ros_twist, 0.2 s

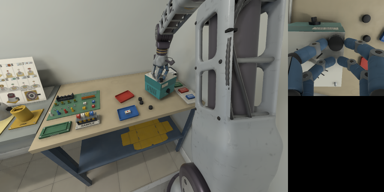R 855 -127 170, 0 0 -100, -38 93 0, 29, tips 19 -22 146, 18 22 146, -18 9 143, -18 -9 143. Base. Head -19 39. Camera 321 162 503, 74 -26 -63, -33 -94 0

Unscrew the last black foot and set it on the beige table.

twist: {linear: {x: 0.004, y: -0.037, z: 0.000}, angular: {x: 0.00, y: 0.00, z: -2.08}}
gripper: {position: 0.036}
thumb: {thumb_x: 0.000, thumb_y: -0.005, thumb_z: -0.001}
index: {index_x: 0.000, index_y: 0.009, index_z: -0.001}
middle: {middle_x: 0.000, middle_y: 0.037, middle_z: 0.011}
ring: {ring_x: 0.000, ring_y: -0.042, ring_z: 0.011}
cmd_vel: {linear: {x: 0.000, y: 0.000}, angular: {z: 0.00}}
head: {pan: 0.00, tilt: 0.00}
